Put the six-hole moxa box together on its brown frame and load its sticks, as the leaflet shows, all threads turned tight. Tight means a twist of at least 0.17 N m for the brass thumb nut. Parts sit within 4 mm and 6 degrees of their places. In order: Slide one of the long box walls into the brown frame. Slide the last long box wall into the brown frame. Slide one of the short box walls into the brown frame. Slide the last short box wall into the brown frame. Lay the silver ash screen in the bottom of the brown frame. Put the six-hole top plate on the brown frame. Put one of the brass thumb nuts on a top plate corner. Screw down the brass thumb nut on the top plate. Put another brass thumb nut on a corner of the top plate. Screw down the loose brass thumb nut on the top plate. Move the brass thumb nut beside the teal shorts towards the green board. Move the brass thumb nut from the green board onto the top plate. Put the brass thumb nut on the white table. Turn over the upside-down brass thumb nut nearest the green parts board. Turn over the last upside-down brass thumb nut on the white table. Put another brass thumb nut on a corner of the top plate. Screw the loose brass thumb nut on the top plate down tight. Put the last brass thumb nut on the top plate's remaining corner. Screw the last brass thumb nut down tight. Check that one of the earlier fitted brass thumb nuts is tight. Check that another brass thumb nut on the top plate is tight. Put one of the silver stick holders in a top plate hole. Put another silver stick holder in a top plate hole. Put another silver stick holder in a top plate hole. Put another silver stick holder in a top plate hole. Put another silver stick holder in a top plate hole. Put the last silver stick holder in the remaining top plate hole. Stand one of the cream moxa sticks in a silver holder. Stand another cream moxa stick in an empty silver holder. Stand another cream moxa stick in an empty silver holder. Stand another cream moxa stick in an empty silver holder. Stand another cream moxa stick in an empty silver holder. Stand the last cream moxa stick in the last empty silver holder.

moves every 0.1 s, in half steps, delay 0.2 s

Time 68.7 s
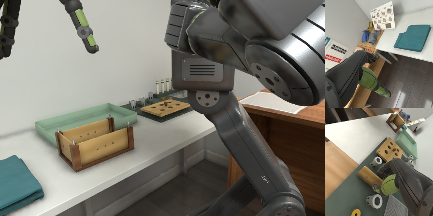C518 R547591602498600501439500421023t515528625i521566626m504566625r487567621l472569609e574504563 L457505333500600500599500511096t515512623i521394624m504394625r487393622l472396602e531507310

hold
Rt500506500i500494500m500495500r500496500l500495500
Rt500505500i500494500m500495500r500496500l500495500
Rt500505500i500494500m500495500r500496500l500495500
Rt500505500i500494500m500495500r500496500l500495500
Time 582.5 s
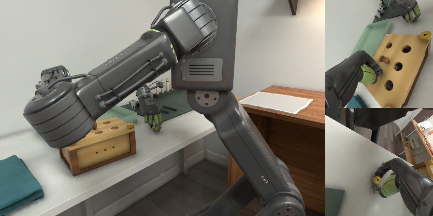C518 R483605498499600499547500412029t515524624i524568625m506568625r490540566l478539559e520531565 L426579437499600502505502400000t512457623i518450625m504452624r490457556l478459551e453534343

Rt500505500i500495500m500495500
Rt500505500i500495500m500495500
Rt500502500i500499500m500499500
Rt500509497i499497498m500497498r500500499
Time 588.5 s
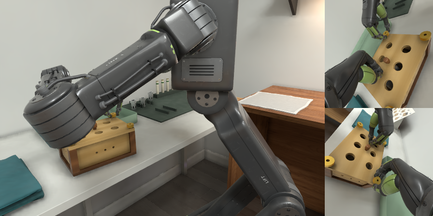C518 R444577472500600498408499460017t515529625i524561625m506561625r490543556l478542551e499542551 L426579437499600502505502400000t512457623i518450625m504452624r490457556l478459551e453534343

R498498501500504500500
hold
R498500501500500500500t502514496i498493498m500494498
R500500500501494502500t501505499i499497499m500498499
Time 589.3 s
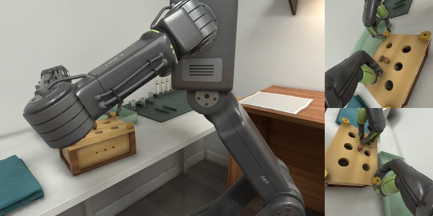C518 R444577471498600499404498473019t515528625i524562625m506562625r490543556l478542551e499544549 L426579437500600502505502400000t512457623i518450625m504452624r490457556l478459551e453534343

R501498502500412500500t500497500i500506500m500506500r500498506l500498505e493442530
R498496501500412500500t500499500r500498504l500499504
R498496501497412499500t500501500r500497504l500499503
R500496500497410499500r500498504l501498503
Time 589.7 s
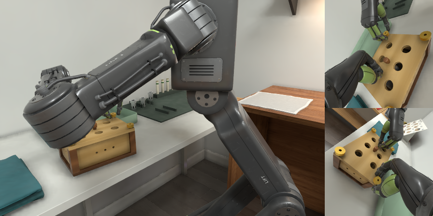C518 R445578472499600500433499425032t515522625i524569625m506569625r490542558l478540553e499534556 L426579437500600502505502400000t512457623i518450625m504452624r490457556l478459551e453534343

R500498500498406501500l501499503
R499498498500400500500
R499498498500396500500r500501502l500500502
R499498498499392498500
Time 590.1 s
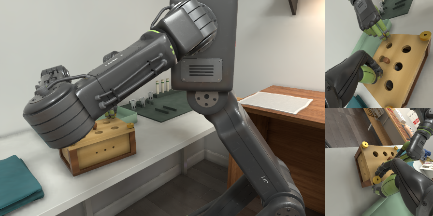C518 R444577472499600499495499400032t515523625i524570625m506570625r490539564l479538557e492529553 L426579437500600502505502400000t512457623i518450625m504452624r490457556l478459551e453534343

R502498499502394499500l500500501e430486430
R502498499502394499500t500507500i500495500m500495500e433474428
R500498500502404499500
R500500500502420499500t500506500i500495500m500495500
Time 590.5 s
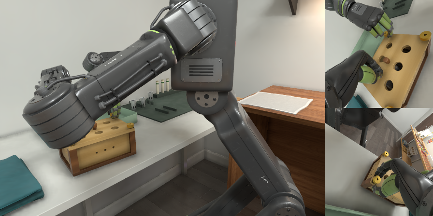C518 R444578471499600499575500433031t515523625i524570625m506570625r490540566l478539559e474527536 L426579437500600502505502400000t512457623i518450625m504452624r490457556l478459551e453534343

R502502499501446502500t500505500i500499500m500494500e473484464
R501500502501474502500t501504499i499497499m500498499
R499498503502498499500t501509497i499495498m500497498r500500498l501501498e492480497
R499500503502520499500t501512496i499493498m500495497r500500497e501486511
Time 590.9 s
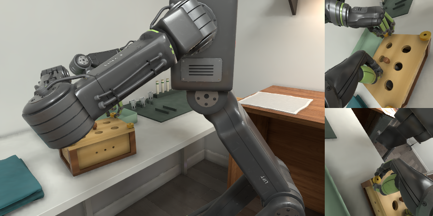C518 R444578471499600498598501479020t515530625i524566626m506564626r490540566l478539559e468523528 L426579437500600502505502400000t512457623i518450625m504452624r490457556l478459551e453534343

R502498504501550502500r500500497l501501497
R504498503499578503500t501511496i499492498m500493497r500500497
R504498503498590501500t502513496i498491498r500500497l500500498
R501498502500592500500t502514495r500500497l500500498
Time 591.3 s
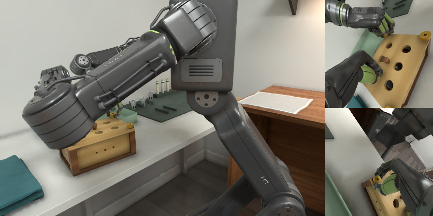C518 R444578471499600500593501462018t515532624i524565625m506564625r490540563l479540557e469522531 L426579437500600502505502400000t512457623i518450625m504452624r490457556l478459551e453534343

R503498501500592500500r500500497l500500498
R503498501498592501500l500501498
R503498501498592501500r500501498l500501498
R502498499498592501500
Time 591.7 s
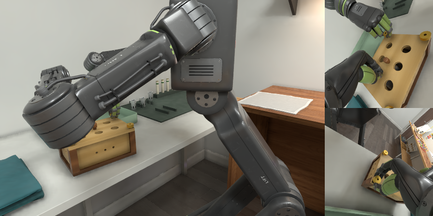C518 R444578472499600500548501412017t514532624i524565625m507564625r490540560l479540554e480525545 L426579437500600502505502400000t512457623i518450625m504452624r490457556l478459551e454534343

R502498499498590501500t503514496r500501498l500501498
R502498499498588501500
R503498496500586500500e541538511
R503498496500588500500r499501499e539570492
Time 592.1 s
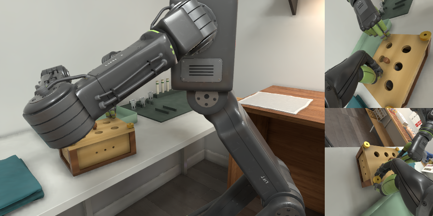C518 R444578472499600499481499402017t514532624i523564625m507563624r490541557l478541552e493525555 L426579437500600502505502400000t512457623i518450625m504452624r490457556l478459551e453534343

R501498497500592500500
R501498497500590500500
R501496497501582502500
R500496496501570502500
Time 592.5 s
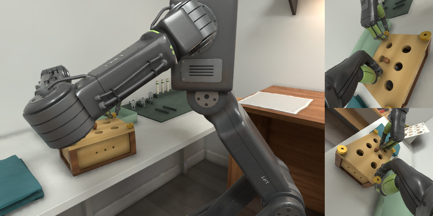C518 R445578472499600498425498434017t514531624i523564625m507563624r490542556l478542551e500536555 L426579437500600502505502400000t512457623i518450625m504452624r490457556l478459551e453534343

R498496496500544500500
hold
Rt504516495i500494498m499495498r500501500
hold
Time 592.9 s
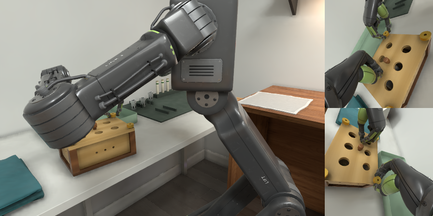C518 R445578472499600498403498477017t513531624i523563625m507563624r490542556l478542551e498544549 L426579437500600502505502400000t512457623i518450625m504452624r490457556l478459551e453534343

Rt504513496i499495498m500496498
R499498498502494499500t501505499i499498500m500499500
R499498498502484499500t500499500i499501500m501501500r500499500
R500496500502460499500t500497500i500503500m500503500
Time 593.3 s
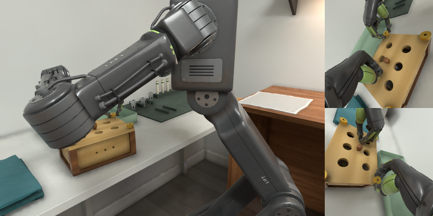C518 R445578472499600498403498478017t514530624i524563625m506563624r490543556l478542551e498544548 L426579437500600502505502400000t512457623i518450625m504452624r490457556l478459551e453534343

R500496500502436499500t500496500i500505500m500505500
R501498502500420500500t501495500i500505500m500505500r500499502l500500502
R501500502500412500500r500499506l500499503e494440529
R501500502499412498500t501498500m500502501r500499505l501498506
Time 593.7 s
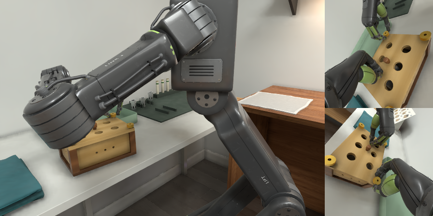C518 R445577471499600499417498444026t514526624i523567625m506567625r490542556l478542551e499540553 L426579437500600502505502400000t512457623i518450625m504452624r490457556l478459551e453534343

R499498503499414498500l501499504
R498500501499414498500r500500502l500500503
R500500500500408500500r500500502l500500502
R500498500500402500500r500500502
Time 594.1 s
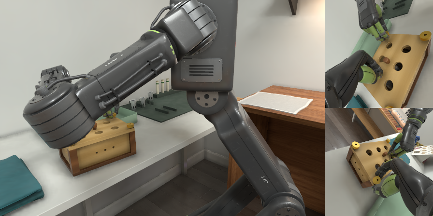C518 R444577472499600499468499405031t515523624i523569625m506570625r490540562l479540557e496529556 L426579437500600502505502400000t512457623i518450625m504452624r490457556l478459551e453534343

R500498500499396498500r500500502
R499498498499394498500r500500502l500500501
R501498497500392500500r500500502e429488428
R502498499502394499500t500505500i501496500m500495500l501499501e431474427
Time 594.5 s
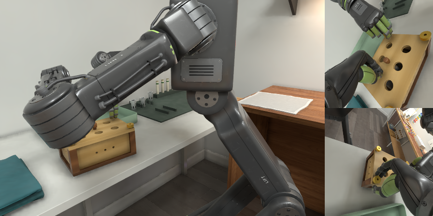C518 R444578472499600499540499409031t515523624i523569625m506570626r490540564l478540558e485528548 L426579437500600502505502400000t512457623i518450625m504452624r490457556l478459551e453534343

R501500502503402501500
R500502500503416501500t500505500i500496500m500494500
R500500500502444499500t500505500i500496500m500495500
R501500502502472499500i500501500m500499500
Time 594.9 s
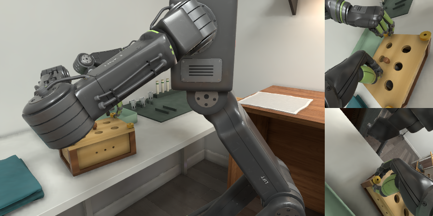C518 R444578471499600498592501461023t515528624i524566625m506566626r490540566l479539560e472525533 L426579437500600502505502400000t512457623i518450625m504452624r490457556l478459551e453534343

R502500504503496501500t501500500i500499500m500498499
R502500504501516502500t501505498i499496499m500496498r500500499l500500499
R502500504500546500500t501511496i499493498m500493497r500500497l500500497e519500533
R502500504500576500500t501512496m500492497l501500497
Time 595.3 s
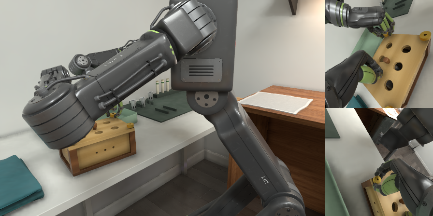C518 R444578471499600499597501477020t515530625i524566625m506564626r490540566l479539560e468524528 L426579437500600502505502400000t512457623i518450625m504452624r490457556l478459551e453534343

R501498502500590500500t502513496i499494498m500492497r500500497
R501498502498592501500t502515496i499493499m499491497r500500497l501501497
R501498502498592501500
R503498501500592500500i498493498r500500497l500500498e559500562
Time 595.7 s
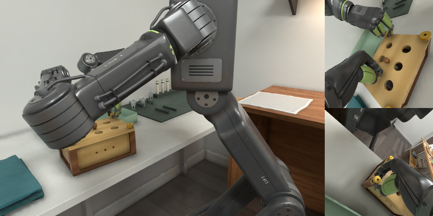C518 R444578471499600500571500429017t515531624i524564625m506563625r490540562l479539556e475526537 L426579437500600502505502400000t512457623i518450625m504452624r490457556l478459551e453534343

R503498501500592500500r500500497l500500498
R503498501498592501500
R502498499499590503500
R502498499499588503500r500501498l500501498
